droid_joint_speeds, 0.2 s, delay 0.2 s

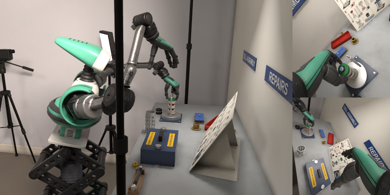R joints 127 51 -48 90 -85 115 -159, 435 -244 423, 0 -1 -100, 91 42 0, 96, tips 15 -12 123, 21 106 124, 4 106 125, -13 107 122, -28 104 102. L joints 128 62 -105 100 98 -60 7, 583 235 137, -1 1 -100, -87 50 1, 29, tips 15 -16 124, 15 -76 126, 7 -45 65, -10 -41 58, -22 -41 52. Torso joints 172. Base. Camera 253 -1455 629, 9 96 -28, 100 -9 1

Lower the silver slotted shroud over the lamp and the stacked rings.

[0.00, 0.00, 0.00, 0.00, 0.00, 0.00, 0.00, 0.00, 0.000, 0.000, 0.000, 0.000, 0.000, 0.000, 0.000, 0.000, 0.000, 0.000, 0.000, 0.000, 0.000, 0.000, 0.000, 0.06, -0.04, 0.09, -0.09, 0.07, -0.14, -0.03, 0.67, -0.001, -0.009, 0.000, 0.000, 0.006, 0.000, 0.000, -0.004, 0.018, 0.000, 0.005, 0.007, 0.003, 0.009, 0.025, 0.000, 0.000, 0.000, 0.00]
